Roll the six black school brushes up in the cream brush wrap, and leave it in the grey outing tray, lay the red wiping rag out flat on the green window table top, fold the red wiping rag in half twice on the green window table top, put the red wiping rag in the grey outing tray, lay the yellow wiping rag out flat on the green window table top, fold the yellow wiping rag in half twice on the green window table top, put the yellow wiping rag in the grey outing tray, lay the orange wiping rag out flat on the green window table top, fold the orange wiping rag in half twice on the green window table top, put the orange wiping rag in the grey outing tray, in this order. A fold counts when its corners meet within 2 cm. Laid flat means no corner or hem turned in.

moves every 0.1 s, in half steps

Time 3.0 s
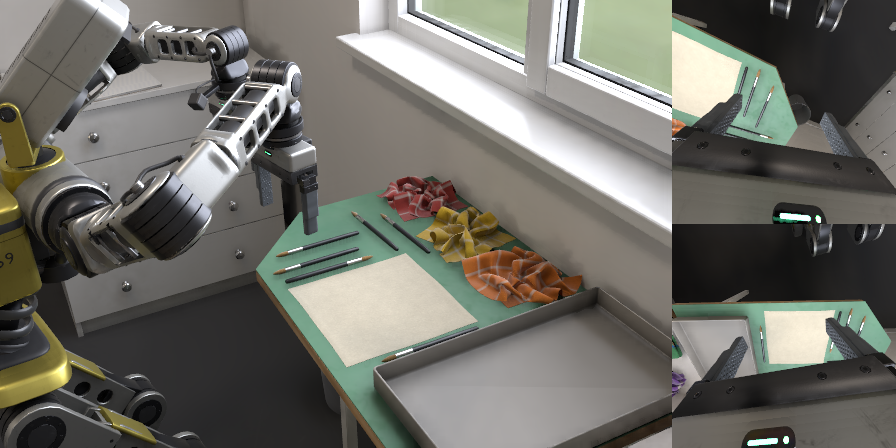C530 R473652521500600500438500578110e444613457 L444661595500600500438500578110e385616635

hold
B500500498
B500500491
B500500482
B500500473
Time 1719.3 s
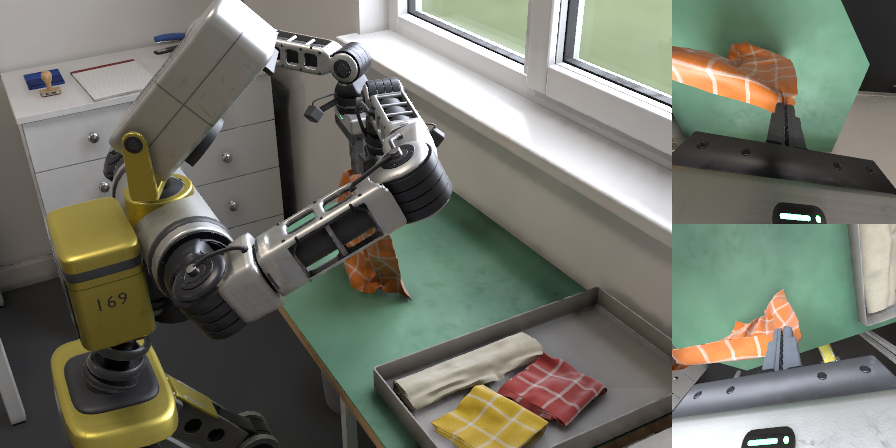C530 R512671554504600501530500405002e518617482 L499671598503600501470500595002e431613626

R480462466501494498500 L469464460501492496500
R480466466501494498500 L471466462501492498500
R480470466499492497500 L471468462501494498500
R481472468501492498500 L472472465501494498500
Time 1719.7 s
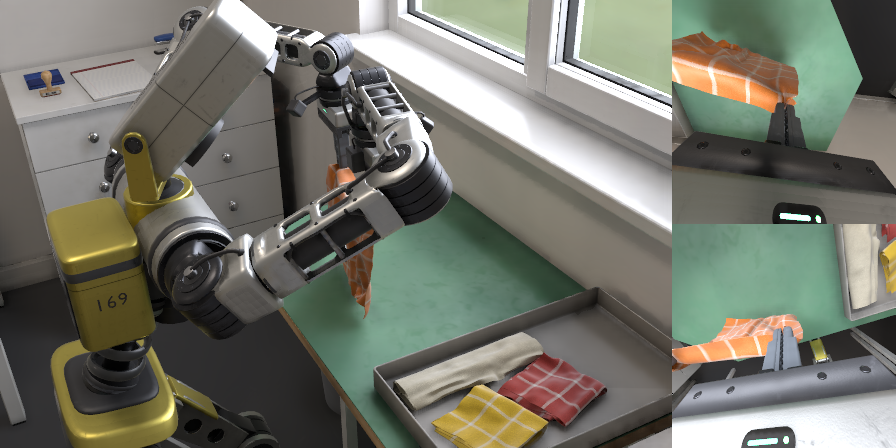C530 R508664547506600502535500406002e517614475 L492664590505600502465500594002e427608625

R481474470501494498500 L473476468501494498500
R482478471501496498500e491482471 L475478468501494498500
R482480473501496498500 L475480468
R482482473501496498500 L474480470501496498500e487480489
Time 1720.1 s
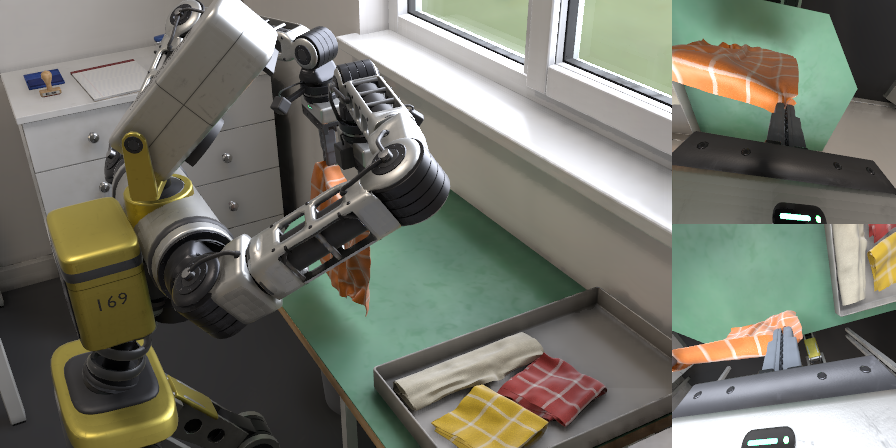C530 R504659540507600503538500407002e515610468 L487658583507600503462500592002e424605623

R481482475501494498500 L474484470e485480489
R481484475 L476484473500496500500
R481484475500496500500 L476484473500496500500
R483484475498496499500 L476484473501494498500
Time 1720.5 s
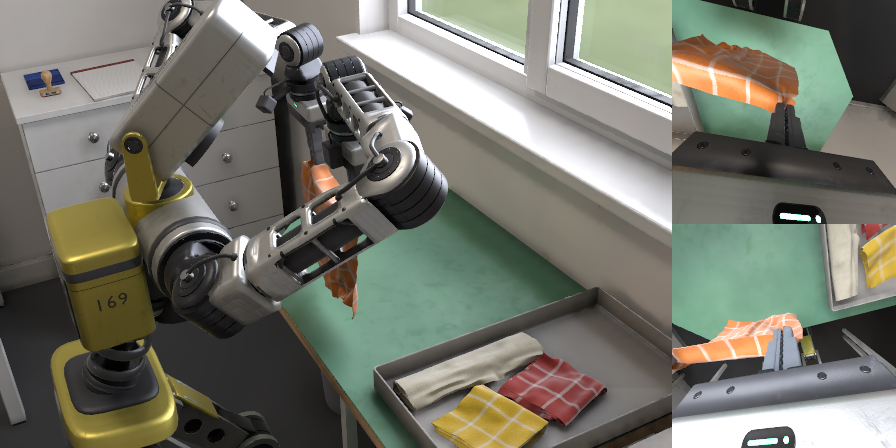C530 R500655535508600504541500409002e514609463 L481655577508600504459500591002e422601621

R483486475499496497500 L476486473
R481488476501496498500 L477488473500496500500
R481490476 L477490475500496500500
R482492477500496500500 L477492475
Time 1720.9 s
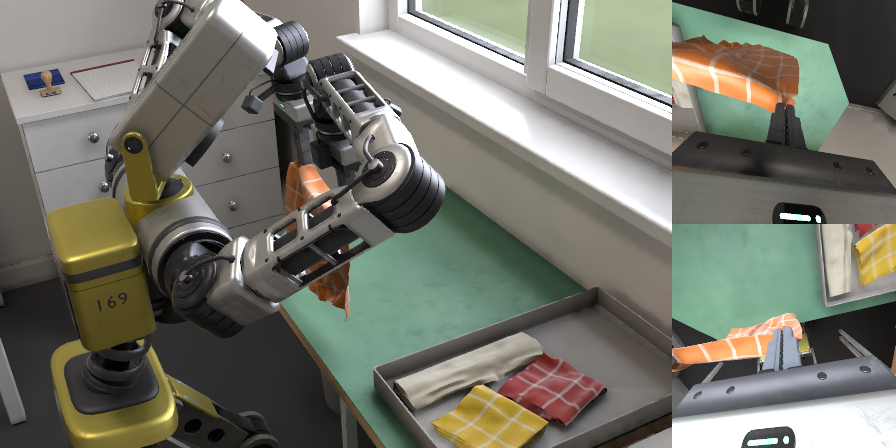C530 R497652530509599504543500410002e513608459 L476652571509600505456500590002e420599619

R484494480 L480494478501498498500
R489498488 L488498485
hold
hold
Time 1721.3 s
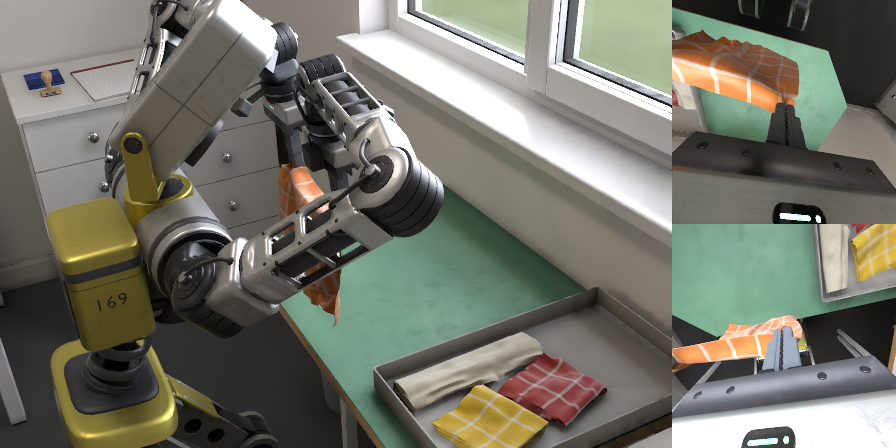C530 R494652527509599504545500411002e512608457 L474652568510599505455500589002e419597618

L499500502
hold
hold
hold
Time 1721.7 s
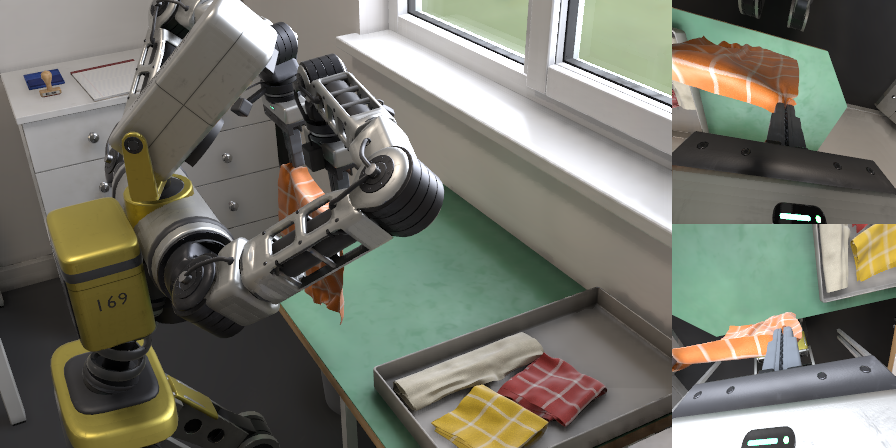C530 R494652527509599504545500411002e512608457 L473652568509599505455500589002e419597618

hold
hold
hold
hold
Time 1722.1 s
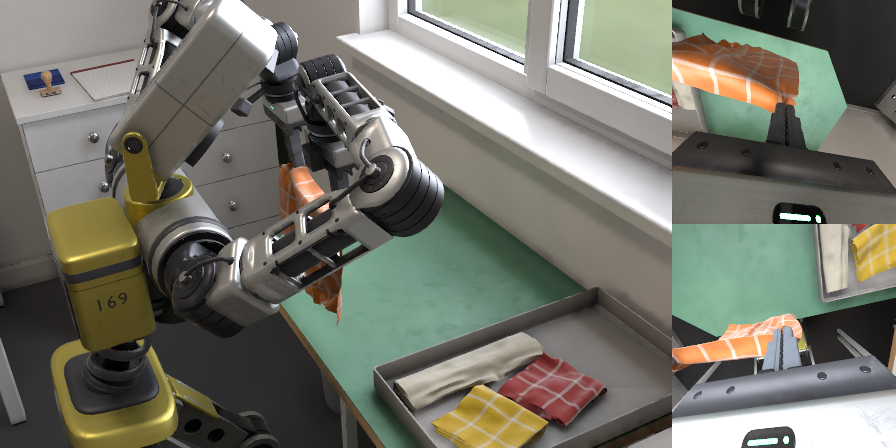C530 R494652527509599504545500411002e512608457 L473652568509599505455500589002e419597618

hold
hold
hold
hold
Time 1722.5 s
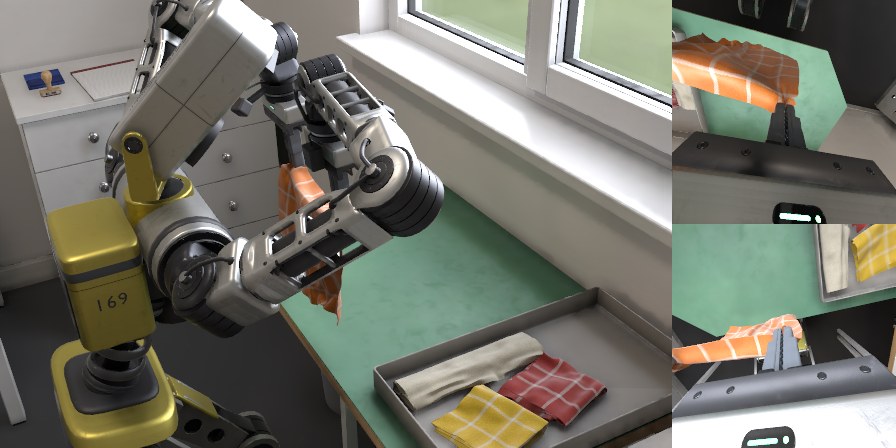C530 R494652527509599504545500411002e512608457 L473652568509599505455500589002e419597618

hold
hold
hold
hold
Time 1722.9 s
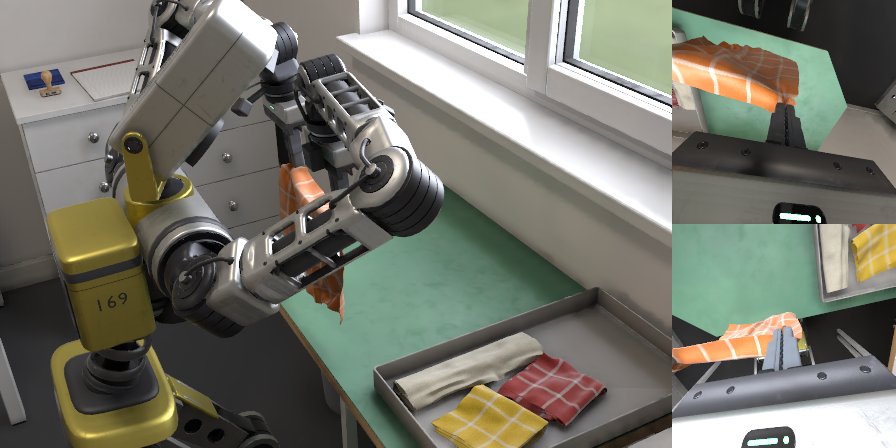C530 R494652527509599504545500411002e512608457 L473652568509599505455500589002e419597618

hold
hold
hold
hold
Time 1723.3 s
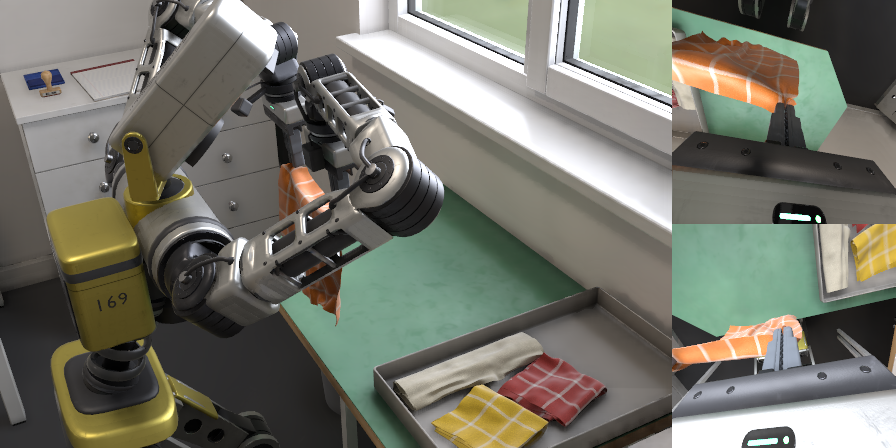C530 R494652527509599504545500411002e512608457 L473652568509599505455500589002e419597618

hold
R489512494497500508500 L489512494495500509500
R479524488493500514500 L479524488492500516500
R479530488492500518500 L479530488492500518500e511506504
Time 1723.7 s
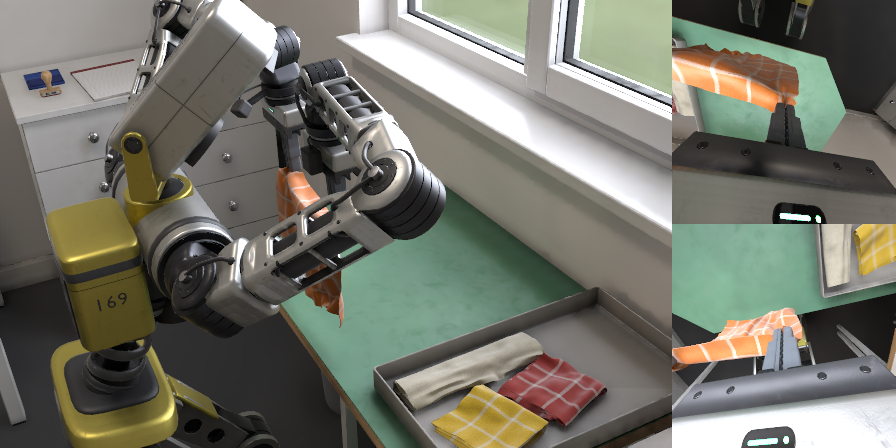C530 R492654526504600502545500410002e513609457 L471654567504600502455500589002e420598619

R480528491492500518500 L480528491492500516500
R484526492493500514500 L484526492493500514500
R487526494494500513500 L487526495494498513500
R493524496495500509500 L492526497495498509500
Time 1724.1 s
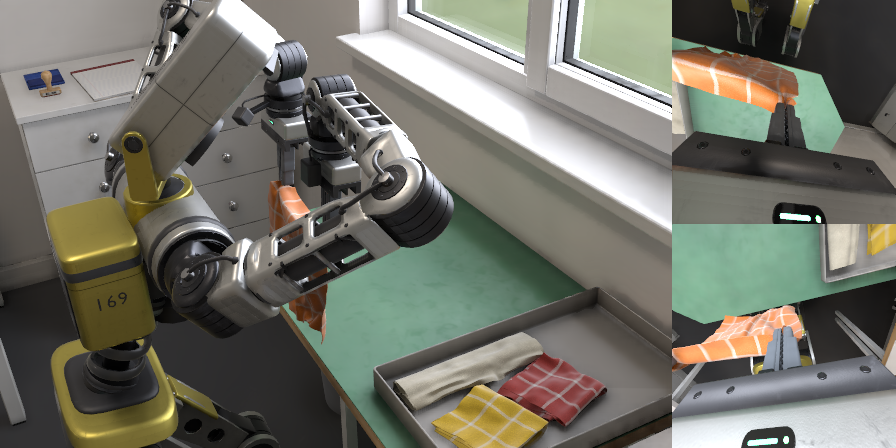C530 R488660524493600497545500410002e516612458 L468660565493600497455500589002e422600620

R497524497 L496524499496500505500
R500524500499498502500 L500522500
R504522501 L504522501
R507520504 L508520503
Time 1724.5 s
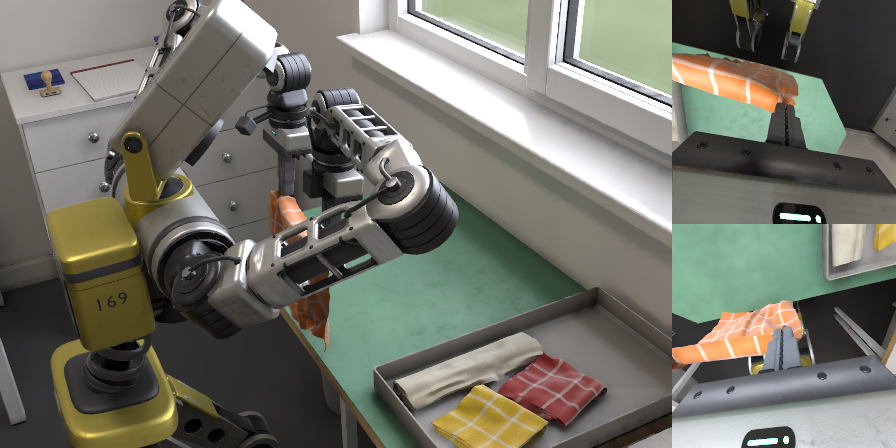C530 R488665524491599495545500411002e517615458 L468665565491599495455500589002e424602621

R513518506 L511518506
R522514510501500498500 L520514511501500498500
R531510515501500496500 L531510515501500496500
R538508519502500494500 L540508520504500495500e512502496
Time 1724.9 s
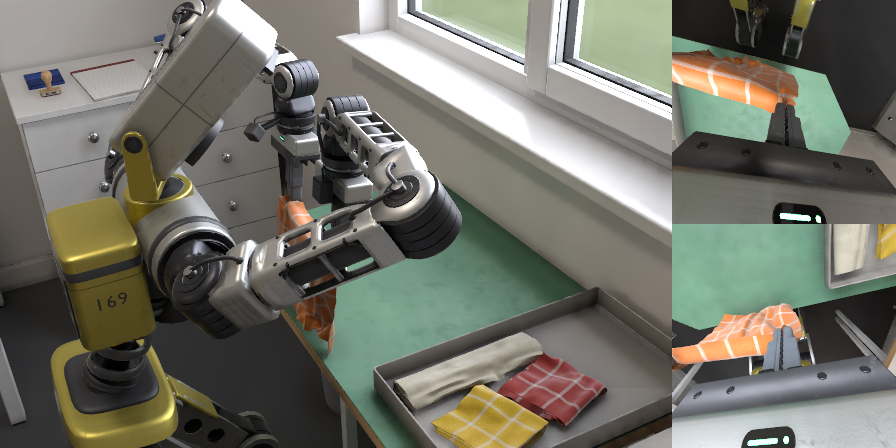C530 R493668526492600496545500411002e518617459 L472668567492600495455500589002e427604621

R543508521502500494500 L543508523504500495500e513500494
R547508522504500495500 L547508524504500495500
R547510522 L547510522501500496500
R547512522502500494500 L547512522501500496500
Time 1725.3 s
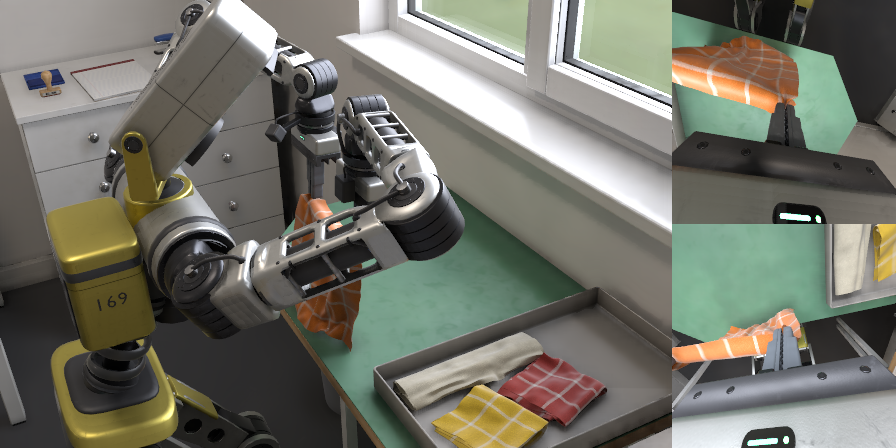C530 R502670531495600498545500411002e520619461 L481670572495600497455500589002e430605621

R547512522502500494500e502502513 L547514524502500494500
R547514522502500494500 L547516524504500495500
R545518522504500495500 L545518522504500495500
R543524521504500495500 L543522521502500494500e521508494
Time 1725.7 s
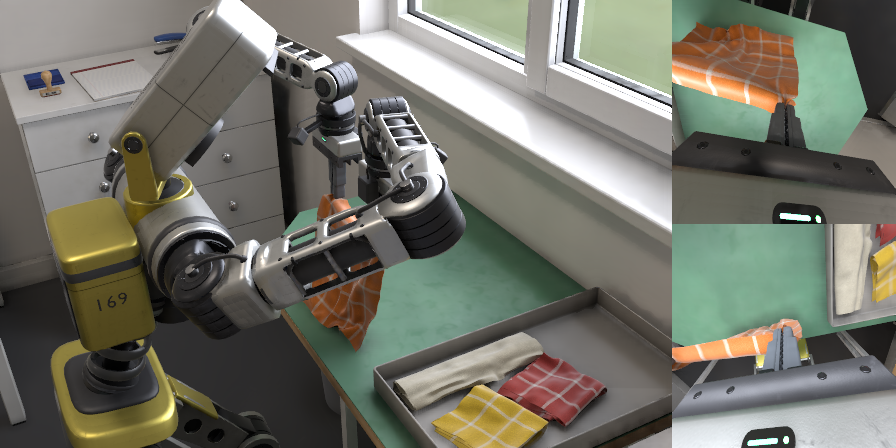C530 R512673536498600499545500411002e520620464 L491673577498600499455500589002e435608620

R543526521 L543526521
R543528521 L543530523501500496500
R543534523501500498500 L543534523
R542538521 L542536521
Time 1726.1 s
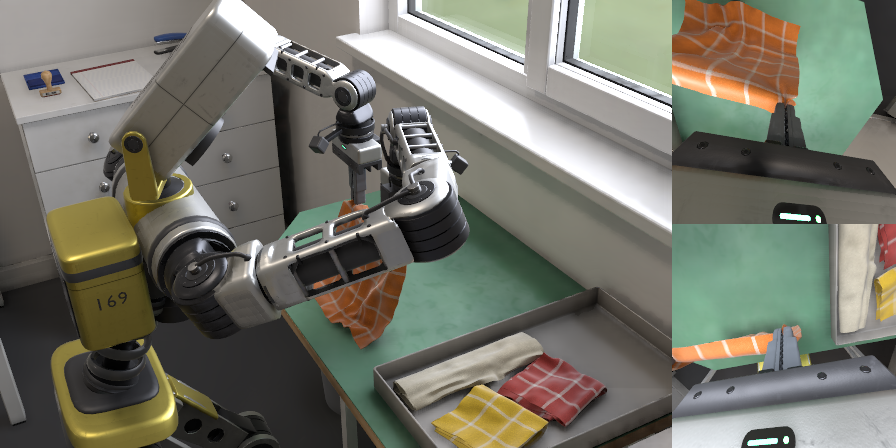C530 R521680540500600500545500411002e522624468 L500680582500600500455500589002e440612620

R542540521 L542538521
R542542521 L542542521
R542544521 L540546520
R540546518 L540546520e529526491
